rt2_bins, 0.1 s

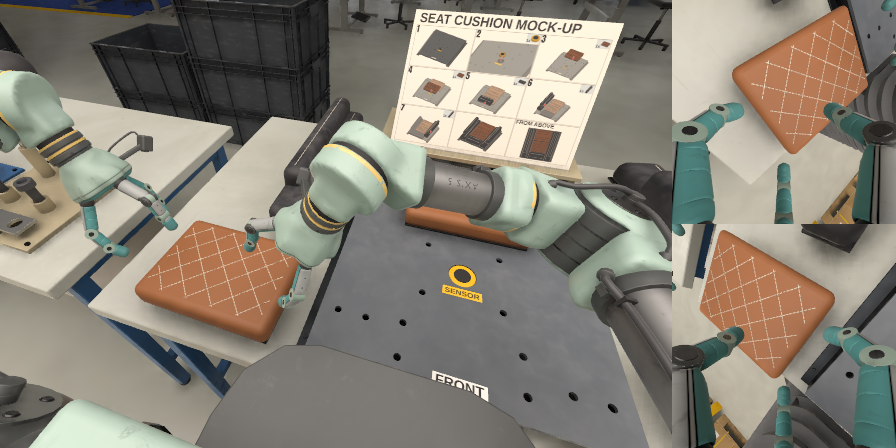R 352 192 132, 1 47 -88, -2 -88 -47, 99, tips 0 -58 146, 50 29 147, -50 28 147. L 358 448 133, -1 -47 -88, -3 -88 47, 100, tips 0 58 147, 50 -29 146, -51 -29 146. Base. Head 17 46. Camera 102 27 523, 66 20 -72, 29 -96 0

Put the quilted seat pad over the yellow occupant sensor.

0 128 128 120 127 128 127 77 128 128 128 128 128 128 128 128 128 128 128 119 128 128 128 75 128 128 128 128 128 128 128 128 128 128 128 128 128 128
